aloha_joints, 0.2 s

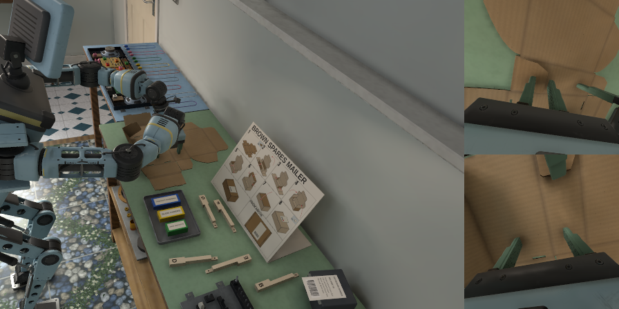R joints 115 17 -82 64 89 -84 -43, 634 -80 16, 0 20 -98, 100 -1 0, 83. L joints 117 13 -84 61 85 -71 48, 680 34 26, 21 -28 -94, -1 -96 28, 25. Torso joints 318. Base. Camera 174 -1268 1017, 44 66 -61, 88 -45 14
[2.038, 0.227, -1.467, 1.056, 1.482, -1.237, 0.836, 0.23, 2.014, 0.302, -1.431, 1.122, 1.555, -1.462, -0.758, 0.76, 0.318, 0.000, 0.000, 0.000]

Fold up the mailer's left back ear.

[2.086, 0.220, -1.446, 1.032, 1.505, -1.316, 0.812, 0.28, 1.994, 0.290, -1.438, 1.100, 1.559, -1.456, -0.779, 0.76, 0.318, 0.000, 0.000, 0.000]
